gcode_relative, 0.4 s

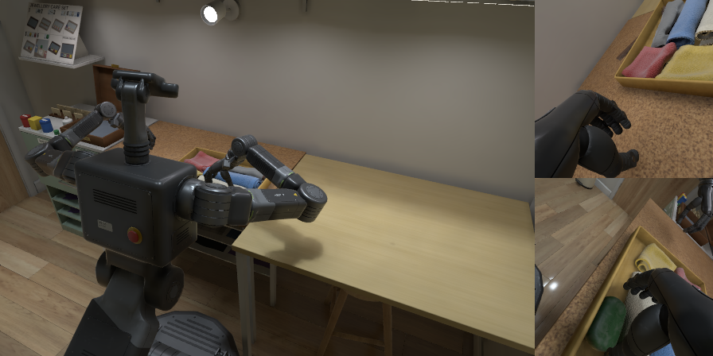R 406 -29 821, 0 0 -100, -1 100 0, 96, tips 15 -10 124, 21 103 125, 4 104 126, -13 104 122, -28 99 105. L 516 407 849, 3 -10 -99, -75 65 -9, 30, tips 15 -25 125, 21 -69 126, 4 -69 126, -12 -70 122, -27 -72 110. Base. Camera -577 -663 1602, 77 34 -54, 40 -92 -1

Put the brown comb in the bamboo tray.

T1 G91 G1 X2.6 Y-10.1 Z32.2 A0.0 B0.0 C-1.6 S96.0
T2 G91 G1 X0.0 Y0.0 Z0.0 A0.0 B0.0 C0.0 S29.9
